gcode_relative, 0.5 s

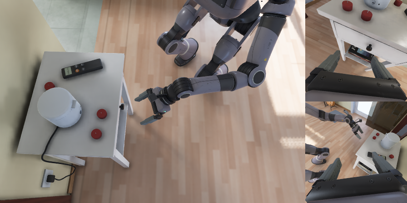R 460 -230 379, 24 74 -62, 96 -8 28, 94. L 642 162 88, 66 -36 -66, -47 -88 1, 94. Camera 804 415 912, -25 -28 -93, -73 68 -1

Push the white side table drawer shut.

M2
